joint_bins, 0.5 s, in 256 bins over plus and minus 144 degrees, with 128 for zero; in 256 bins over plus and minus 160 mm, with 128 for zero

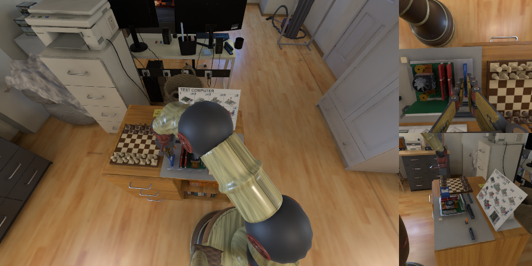R joints -50 22 35 85 0 39 43, 406 452 135, -1 0 -100, -13 99 0, 6. Torso joints 226. Camera 45 211 964, 54 10 -84, 18 -98 0

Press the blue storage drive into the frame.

128 129 128 128 128 127 128 0 128
